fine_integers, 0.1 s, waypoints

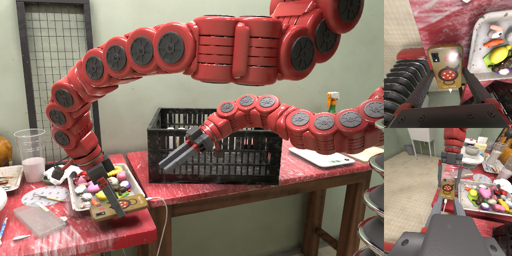R 414 361 139, -10 86 -50, 99 12 1, 26. L 399 501 56, 3 -39 -92, 100 5 1, 72. Camera -387 586 484, 90 -34 -27, -35 -94 1
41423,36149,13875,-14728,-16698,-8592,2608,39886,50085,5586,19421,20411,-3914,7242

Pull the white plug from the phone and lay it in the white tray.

41430,36181,13821,-14763,-16749,-8570,2608,40110,48706,9518,17282,19350,-5673,6248
